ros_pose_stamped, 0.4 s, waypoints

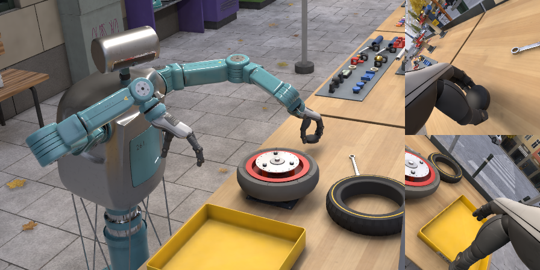R 447 -262 265, 0 0 -100, 100 0 0, 96, tips 15 -12 123, 21 106 124, 4 106 125. L 643 367 53, 0 0 -100, -50 -86 1, 49, tips 15 -15 125, 21 -80 125, 4 -79 125. Base. Camera 1166 -1481 1020, -42 79 -44, 90 43 -8
right_pose: {position: {x: 0.4474, y: -0.2616, z: 0.2651}, orientation: {x: -0.709, y: -0.705, z: 0.000, w: 0.002}}
right_gripper: {position: 0.0960}
right_thumb: {thumb_x: 0.0151, thumb_y: -0.0121, thumb_z: 0.1231}
right_index: {index_x: 0.0212, index_y: 0.1057, index_z: 0.1242}
right_middle: {middle_x: 0.0041, middle_y: 0.1064, middle_z: 0.1253}
left_pose: {position: {x: 0.6427, y: 0.3667, z: 0.0526}, orientation: {x: 0.965, y: -0.261, z: -0.001, w: 0.002}}
left_gripper: {position: 0.0494}
left_thumb: {thumb_x: 0.0151, thumb_y: -0.0152, thumb_z: 0.1245}
left_index: {index_x: 0.0211, index_y: -0.0802, index_z: 0.1254}
left_middle: {middle_x: 0.0039, middle_y: -0.0789, middle_z: 0.1254}
base: {forward: 0.0000, left: 0.0000, turn_left: 0.000}

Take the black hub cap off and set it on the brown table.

right_pose: {position: {x: 0.4473, y: -0.2619, z: 0.2655}, orientation: {x: -0.709, y: -0.705, z: -0.001, w: 0.002}}
right_thumb: {thumb_x: 0.0150, thumb_y: -0.0120, thumb_z: 0.1231}
right_index: {index_x: 0.0212, index_y: 0.1056, index_z: 0.1243}
left_pose: {position: {x: 0.6430, y: 0.3659, z: 0.0176}, orientation: {x: 0.965, y: -0.261, z: 0.001, w: -0.001}}
left_gripper: {position: 0.0343}
left_thumb: {thumb_x: 0.0152, thumb_y: -0.0292, thumb_z: 0.1225}
left_index: {index_x: 0.0210, index_y: -0.0712, index_z: 0.1244}
left_middle: {middle_x: 0.0042, middle_y: -0.0740, middle_z: 0.1244}
base: {forward: 0.0000, left: 0.0001, turn_left: 0.000}
